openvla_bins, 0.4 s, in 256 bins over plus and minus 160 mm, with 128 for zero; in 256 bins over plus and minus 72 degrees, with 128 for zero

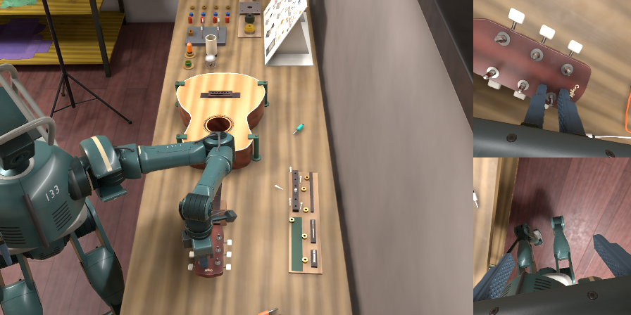R -545 239 1212, 2 72 69, -88 35 -33, 110. L -88 267 1502, 3 72 70, 20 68 -71, 18. Base. Camera 2132, -2 -72 -69

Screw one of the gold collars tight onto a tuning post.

128 128 128 128 128 128 255 128 123 123 128 128 128 65 128 128 128
